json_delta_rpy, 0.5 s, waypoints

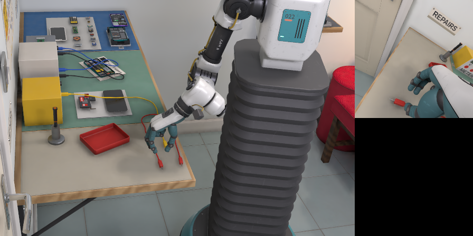R 312 -383 65, 11 -1 -99, 20 -98 3, 24, tips 15 27 124, 24 66 125, 6 67 126, -10 40 66, -21 39 59. Base. Camera 1560 -322 1020, -83 -1 -56, -7 99 8

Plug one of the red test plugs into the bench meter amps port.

{"arm": {"position": {"x": -2.7, "y": -1.0, "z": -51.4}, "rotation": {"roll": 0.2, "pitch": 0.3, "yaw": 0.6}, "thumb": {"thumb_x": 0.0, "thumb_y": -0.1, "thumb_z": 0.0}, "index": {"index_x": 0.0, "index_y": -0.1, "index_z": 0.0}, "middle": {"middle_x": 0.0, "middle_y": -0.1, "middle_z": 0.0}, "little": {"little_x": -0.6, "little_y": -0.3, "little_z": 0.2}}}
